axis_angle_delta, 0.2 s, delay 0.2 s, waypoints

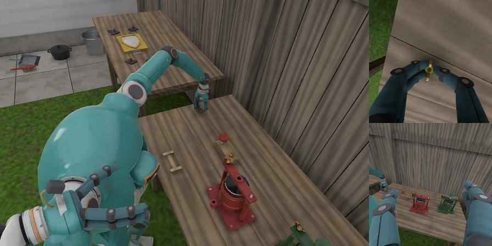R 186 -252 1336, 77 63 -10, 64 -74 21, 126, tips 0 -75 146, 12 74 147, -12 74 147. L 317 679 770, -1 0 -100, 81 -58 -1, 7, tips 0 13 145, 12 -10 147, -12 -12 146. Base. Camera 321 -510 1794, -6 72 -70, 99 13 5

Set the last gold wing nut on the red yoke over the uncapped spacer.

right position: -0.1 0.0 0.0; rotation: 0.01 1.00 0.04 0.3
left position: 3.9 -6.6 7.0; rotation: 0.01 -0.02 1.00 6.6; gripper: 0.0; thumb: 0.0 -0.8 -0.3; index: 0.0 0.7 -0.3; middle: 0.0 0.7 -0.3
base: -0.1 0.0 0.0
